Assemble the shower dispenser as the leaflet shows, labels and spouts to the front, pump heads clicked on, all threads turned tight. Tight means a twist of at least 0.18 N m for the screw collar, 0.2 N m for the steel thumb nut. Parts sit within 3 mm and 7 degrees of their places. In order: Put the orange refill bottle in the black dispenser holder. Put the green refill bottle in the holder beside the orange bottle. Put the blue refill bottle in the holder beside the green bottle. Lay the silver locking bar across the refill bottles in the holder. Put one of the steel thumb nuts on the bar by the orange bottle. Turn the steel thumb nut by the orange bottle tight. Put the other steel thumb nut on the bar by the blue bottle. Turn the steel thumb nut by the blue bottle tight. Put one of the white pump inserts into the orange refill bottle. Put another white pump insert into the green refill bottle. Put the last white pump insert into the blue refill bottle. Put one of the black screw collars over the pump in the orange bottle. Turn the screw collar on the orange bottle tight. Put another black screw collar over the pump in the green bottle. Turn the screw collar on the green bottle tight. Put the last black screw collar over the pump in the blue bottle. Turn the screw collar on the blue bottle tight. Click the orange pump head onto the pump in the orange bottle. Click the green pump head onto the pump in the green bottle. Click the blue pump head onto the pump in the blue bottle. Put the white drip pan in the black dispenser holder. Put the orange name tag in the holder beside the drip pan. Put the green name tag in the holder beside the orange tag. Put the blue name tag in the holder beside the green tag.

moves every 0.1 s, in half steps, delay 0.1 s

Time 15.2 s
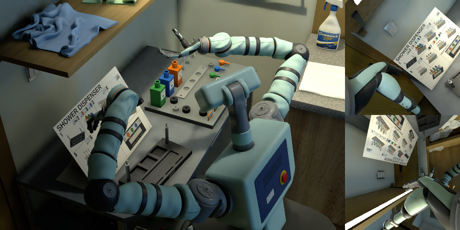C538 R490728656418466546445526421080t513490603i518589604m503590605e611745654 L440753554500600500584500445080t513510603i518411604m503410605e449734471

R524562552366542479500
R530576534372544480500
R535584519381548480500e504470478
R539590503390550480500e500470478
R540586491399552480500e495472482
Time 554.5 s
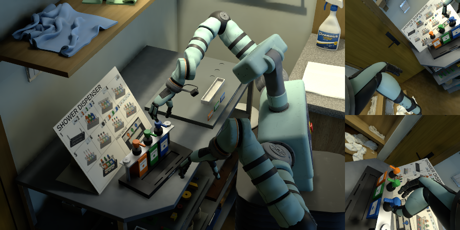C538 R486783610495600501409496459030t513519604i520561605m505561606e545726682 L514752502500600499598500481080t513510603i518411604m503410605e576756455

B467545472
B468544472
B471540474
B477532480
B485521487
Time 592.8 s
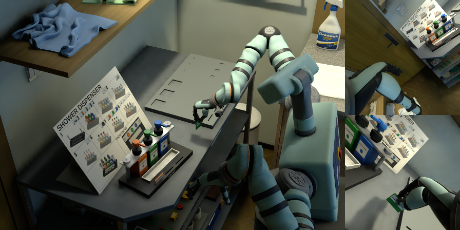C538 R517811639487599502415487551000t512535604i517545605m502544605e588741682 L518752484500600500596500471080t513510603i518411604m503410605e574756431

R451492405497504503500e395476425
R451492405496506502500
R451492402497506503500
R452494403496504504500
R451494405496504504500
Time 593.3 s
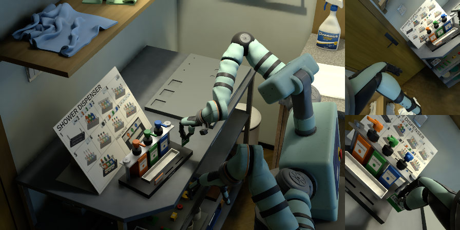C538 R501810609485599501418487556000t512535604i517545605m502544605e556735656 L518753483500600500596500471080t513510603i518411604m503410605e574756431

R453496406496504502500
R456500412497502503500
R464504430497502503500t504532481i498477487
R475508450
R486518474
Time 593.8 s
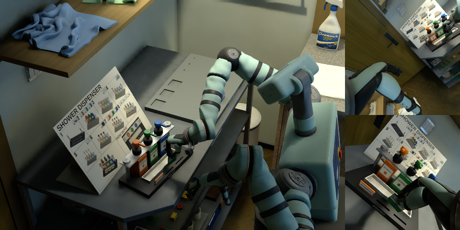C538 R490811587484599499420487559000t512535604i518545605m502544605e545738635 L518753483500600500596500471080t513510603i518411604m503410605e574756431

R497524492
R501514501
R503502503
hold
hold
hold
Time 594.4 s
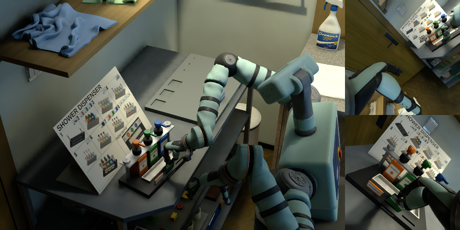C538 R489815586483599499420487558000t512535604i518545605m502544605e543740633 L518753484500600500596500471080t513510603i518411604m503410605e574756431

hold
hold
R503498503
R504498504
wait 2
Rt504532481m503487492
hold
R501498501500498500500
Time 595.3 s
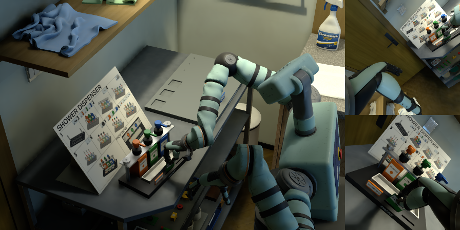C538 R489815586483599499420487558000t512535604i518545605m502544605e543740634 L518753484500600500596500471080t513510603i518411604m503410605e574756431

R499502501500494503500
R499506501500492503500
R500506503
R500502503500498503500
R502502504
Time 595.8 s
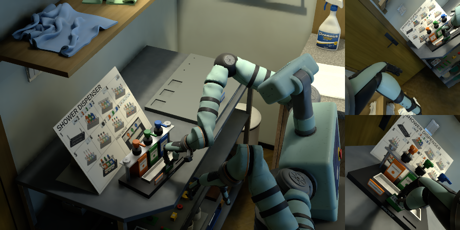C538 R489817587482598498418486555000t512535604i518544605m502544605e543742635 L518753484500600500596500471080t513510603i518411604m503410605e574756431

R503502506500500500500
R505502507
hold
R503500503
hold
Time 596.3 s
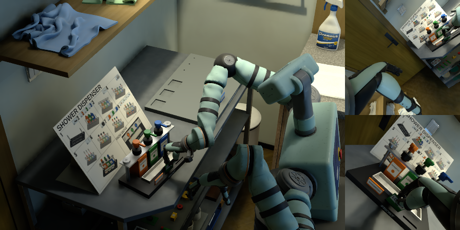C538 R489818587482598498418486555000t512535604i518545605m502544605e543743636 L518753483500600500596500471080t513510603i518411604m503410605e574756431

hold
hold
R504502501503500497500
R503504500506500497500
R500506497507500495500
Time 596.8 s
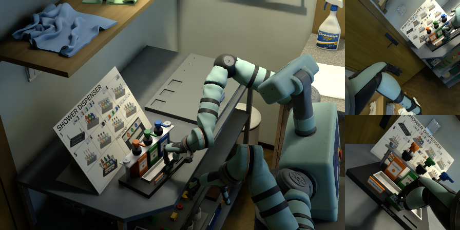C538 R489818587483599500417486554000t512535604i518545605m502544605e542743635 L518753484500600500596500471080t513510603i518411604m503410605e574756431

R501506496508500494500t503532481i498476486
R500506497508500494500
R500506497507500495500
R501502499504500498500
hold
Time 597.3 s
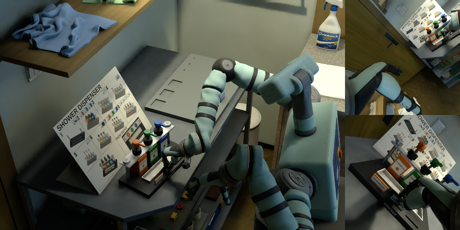C538 R488821586488599507417486554000t512535604i517545605m502544605e541744630 L518753484500600500596500471080t513510603i518411604m503410605e574756431

hold
Rt502525488i499482491m502490495
Rt500509497i500494498m501497499
Rt500499500i500501500m499500500
Rm499501500
Rt500499499i499502499m499502499
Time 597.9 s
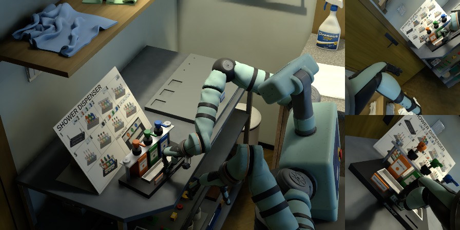C538 R488820586488599507417486554000t512533605i517546606m503545606e541744630 L518753484500600500596500471080t513510603i518411604m503410605e574756431

Rt500499499i500502499m500502499
Rt500495500i500506500m499506500
Rt500494500m500505500
Ri500503500m501503500
Rt501498500m501501500
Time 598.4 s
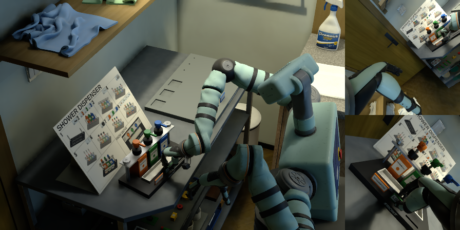C538 R488821586488599507417486554011t512528604i517552605m502551605e541744630 L518753484500600500596500471080t513510603i518411604m503410605e574756431

hold
hold
R503480503
R504462504t500497500i501503500m500503500
R509460514
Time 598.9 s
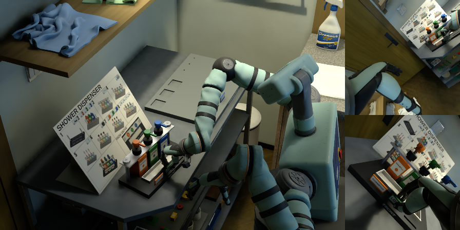C538 R488817586488599507417486553013t513527604i517552605m503552605e542742631 L518753484500600500596500471080t513510603i518411604m503410605e574756431

R516468528
R528478549500498500500
R539486573
R548492587500498497500
R553494593500496497500
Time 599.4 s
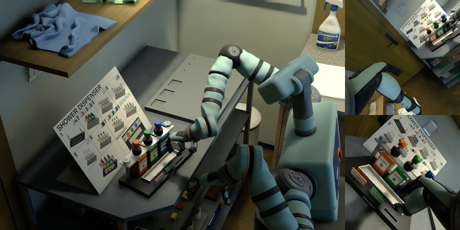C538 R496812602488599506416486552018t513524604i518555605m503554605e550736647 L518753484500600500596500471080t513510603i518411604m503410605e574756431

R553496596
R553496596501498499500
R553496594501498499500
R555496595501498499500
R553496596501496499500e597512574
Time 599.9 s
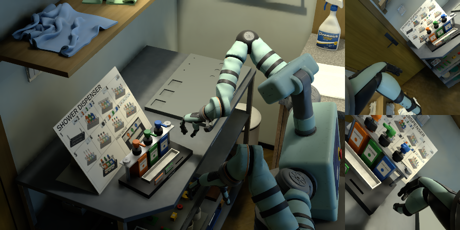C538 R510811628488599506414486549018t513524604i518555605m503554605e570738672 L518753484500600500596500471080t513510603i518411604m503410605e574756431

R553496596
R552494595499498499500
R552494595
R553496594501498499500
R552494592501496499500
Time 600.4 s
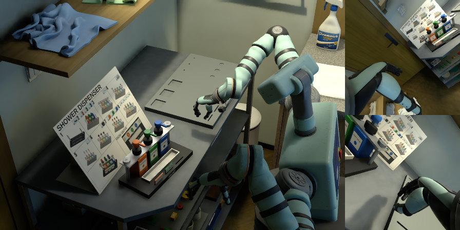C538 R524811654488599505413487547018t513524604i518555605m503554605e604744687 L519752484500600500596500471080t513510603i518411604m503410605e574756431

R550494594
R552494595501498499500
R553496594501496499500
R552494592
R550494591e577528480
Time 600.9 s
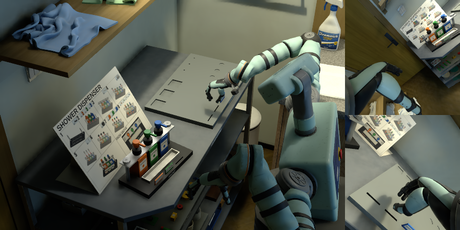C538 R538810680489599505411488544018t513524604i518555605m503554605e634753686 L519752484500600500596500471080t513510603i518411604m503410605e574756431

R547496583501498499500e563526481
R537498566
R527500548
R515512525
R506522508
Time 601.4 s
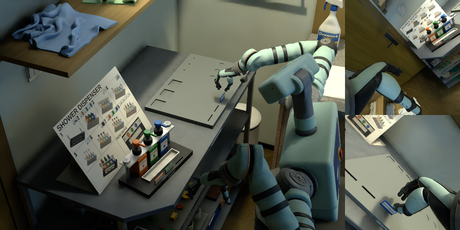C538 R546810696489599505411488543018t513524604i518555605m503554605e645757683 L519752484500600500596500471080t513510603i518411604m503410605e574756431

R503514500
hold
hold
R501496499
hold
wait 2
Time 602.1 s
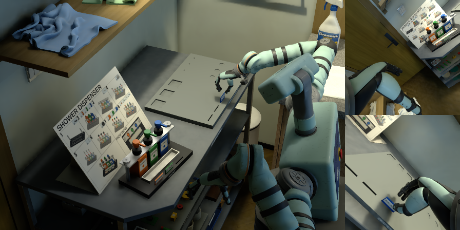C538 R546813697489599505411488543018t513524604i518555605m503554605e645757683 L519752484500600500596500471080t513510603i518411604m503410605e574756431

hold
R500496497
hold
R501498499
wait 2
R503510497499500501500
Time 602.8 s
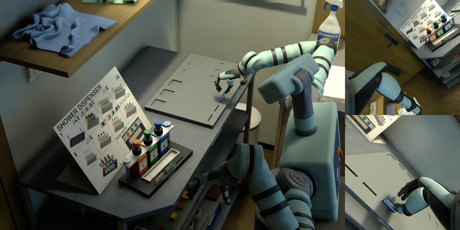C538 R546813696489599505411488543018t513524604i518555605m503554605e644756683 L519752484500600500596500471080t513510603i518411604m503410605e574756431

R503524497t500502500i500499500m500497500
R503526500t500504500i500497500m500495500
R501524501501500501500
R501514499t500503500i500497500m500495500
Rt500503500i500496500m500495500
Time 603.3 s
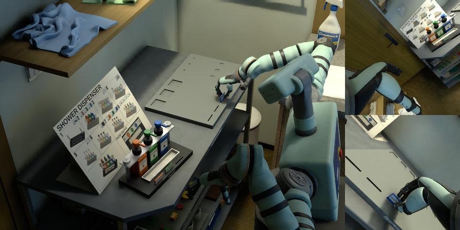C538 R546820696488599505411487543010t513528604i518552605m503549605e643756683 L518752484500600500596500471080t513510603i518411604m503410605e574756431

Rt500503500m500495500
Rt500503500i500496500m500495500
Rt500503500i500496500m500496500
Rt500503500i500496500m500499499
Rt500499500i500496500m500500499
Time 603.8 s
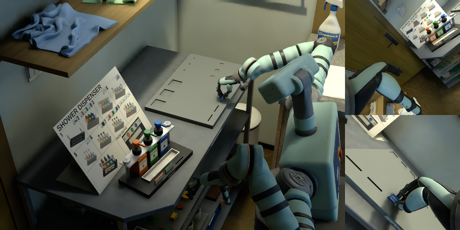C538 R546820696488599505411487543001t513531604i518546605m503544606e643756683 L519752484500600500596500471080t513510603i518411604m503410605e574756431

R500494500i500496500
R501480499t501512496i499493497m501494498e504506498
R503466497t503526488i498486492m501490495e508508497
R497466489t505534481i498481489m501488494
R489474477499502501500i498482489m501488493
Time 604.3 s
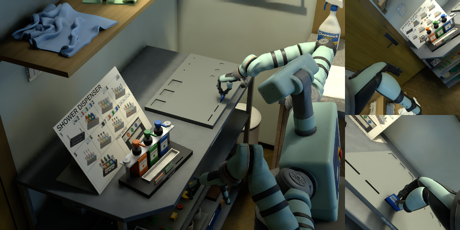C538 R546815696488599505411487543000t513533604i519543604m503543605e644757683 L519752484500600500596500471080t513510603i518411604m503410605e574756431

R479482454t504531482
R468488434497504500500i498481489
R460492419497504500500
R457494410497504503500
R456494409497504503500
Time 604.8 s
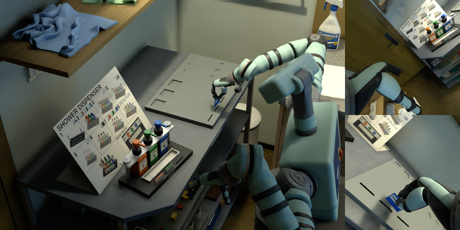C538 R537812677488599504412487547000t513534603i518543604m504543605e631752687 L518752484500600500596500471080t513510603i518411604m503410605e574756431

R456494409496504502500
R457494407496504502500
R457494407497504503500e383462492
R456494409497504503500e377458478
R456492409496506502500e376464467
